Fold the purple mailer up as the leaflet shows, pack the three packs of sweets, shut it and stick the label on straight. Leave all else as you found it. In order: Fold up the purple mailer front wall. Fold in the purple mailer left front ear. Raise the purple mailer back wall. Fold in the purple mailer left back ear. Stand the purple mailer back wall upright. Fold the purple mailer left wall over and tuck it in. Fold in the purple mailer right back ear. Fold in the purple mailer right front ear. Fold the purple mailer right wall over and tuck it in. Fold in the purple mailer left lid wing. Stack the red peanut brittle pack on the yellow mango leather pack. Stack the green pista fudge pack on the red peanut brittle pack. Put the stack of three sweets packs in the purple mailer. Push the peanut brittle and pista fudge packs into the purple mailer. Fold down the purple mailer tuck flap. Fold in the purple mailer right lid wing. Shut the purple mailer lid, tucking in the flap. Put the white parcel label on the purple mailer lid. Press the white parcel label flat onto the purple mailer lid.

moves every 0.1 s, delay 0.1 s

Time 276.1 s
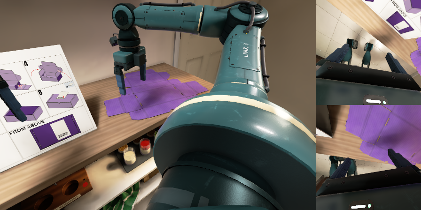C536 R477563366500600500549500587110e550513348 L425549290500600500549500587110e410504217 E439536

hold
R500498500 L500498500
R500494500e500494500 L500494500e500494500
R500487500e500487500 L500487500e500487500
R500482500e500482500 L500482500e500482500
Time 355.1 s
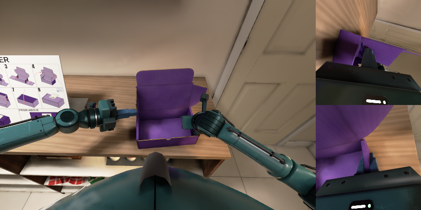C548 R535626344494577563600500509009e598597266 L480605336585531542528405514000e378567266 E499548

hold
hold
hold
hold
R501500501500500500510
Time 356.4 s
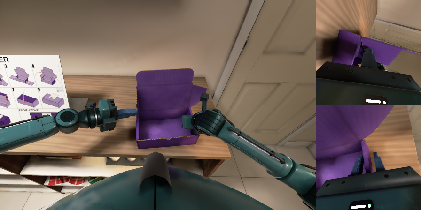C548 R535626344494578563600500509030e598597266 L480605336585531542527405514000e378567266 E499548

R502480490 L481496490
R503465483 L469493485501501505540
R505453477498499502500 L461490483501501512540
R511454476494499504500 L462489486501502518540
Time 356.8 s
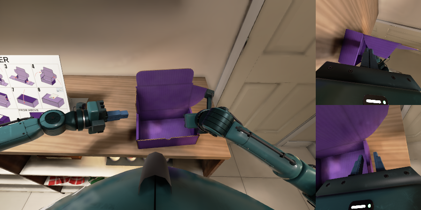C548 R536615338494577563600501509030e600595266 L470603331584536541534407513005e373563260 E499548

R516462477490498506500 L468490491501502522540
R519468477487498507500e521480501 L471491494501502524540
R525468475482498510500 L469490494501502527540
R531466471477497513500 L466490493501503532540
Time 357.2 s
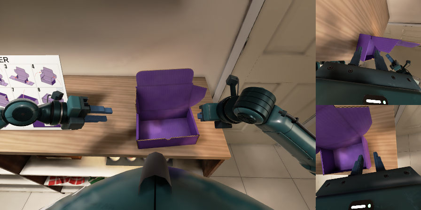C548 R544597326482587546598515510030e611586266 L454598326565564540567426509045e367545251 E499548

R534465468476496514500e534464484 L463488494502503535540
R534466469476496514500e536458480 L462488494502503536500
R528469474479496513500e531458479 L462488494502503535500
R519478482485497509500e520470484 L465488494501503533500
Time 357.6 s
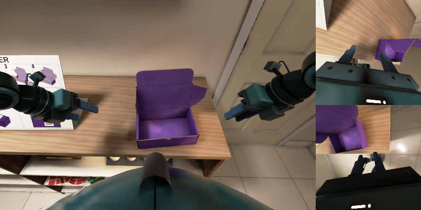C548 R557584314464592517593535508030e622573260 L439593324531586541593464505077e367541251 E499548

R511487490492499505500e509485491 L471491495501502527500
R504495496 L480494497501502519500
R501499499499500501500 L490497498500501510500
hold
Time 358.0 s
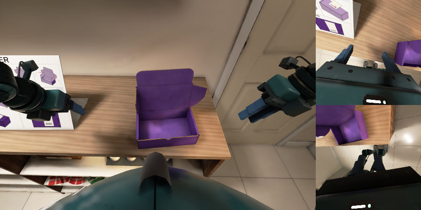C548 R561579310458590507591542506030e627565256 L428589323501590543600498502085e367540254 E499548

L500500500500500501500
hold
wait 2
B500501500
B500503500
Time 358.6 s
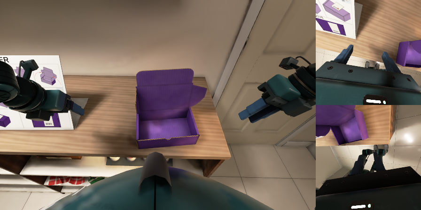C548 R561579310457590507590542505030e627565256 L428589323499590543600500502085e367540254 E499548

B500504500
R499500500 B500505500
B500506500
B501508500
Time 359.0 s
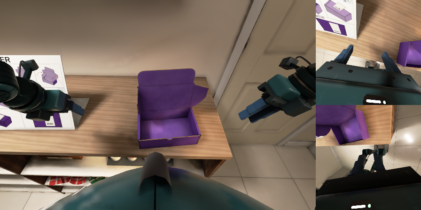C548 R561579310457590507590542505030e627565256 L428589323499590543600500502085e367540254 E499548

B501509500
B500510499
B500511499
B500513500
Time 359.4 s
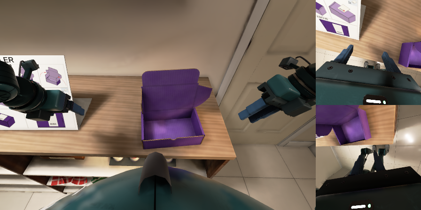C548 R561579310457590507590542505030e627565256 L428589322499590543600500502085e367540254 E499548

B501514500
B501515500
B501516500
B500517499
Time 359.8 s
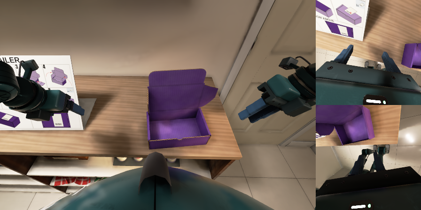C548 R561579310457590507590542505030e627565256 L428589323499590543600500502085e368540254 E499548

B500518499
B501520500
B501521500
B501522499
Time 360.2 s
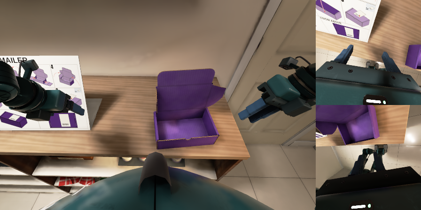C548 R561579310457590507590543505030e627565256 L428589323499590543600500502085e367540254 E499548

B501523499
B501524499
B501525500
B501526500
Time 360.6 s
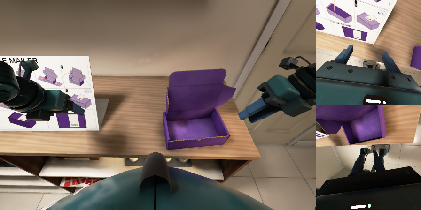C548 R561579310457590507590543505030e627565256 L428589323499590543600500502085e367540254 E499548

B501527499
B501528499
B501529499
B501529499
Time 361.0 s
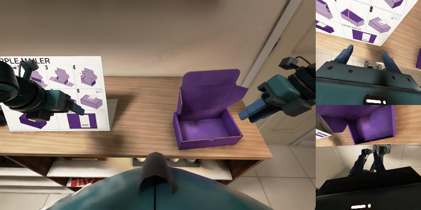C548 R561579310457590507590543505030e627565256 L428589323499590543600500502085e367540254 E499548

B501530499
B501531500
B501532500
B501533499
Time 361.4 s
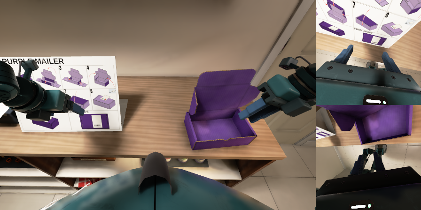C548 R561579310457590507590543505030e625565256 L428589323499590543600500502085e366540254 E499548

B501534499
B501535499
B501535499
B501535499
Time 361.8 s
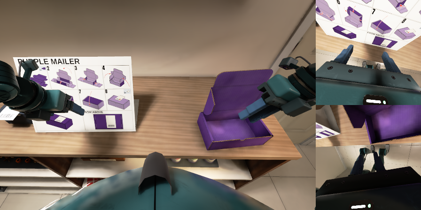C548 R561579310457590507590543505030e627565256 L428589323499590543600500502085e367540254 E499548

B501536499
B502538499
B502538499
B501538499
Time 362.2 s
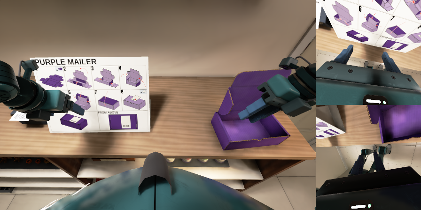C548 R561579310457590507590543505030e627565256 L428589323499590543600500502085e367540254 E499548

B501538499
B501538499
B502539499
B502540499
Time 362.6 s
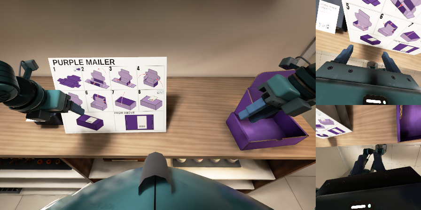C548 R561579310457590507590542505030e627565256 L428589323499590543600500502085e367540254 E499548

B501540499
B501540499
B501541499
B502540499
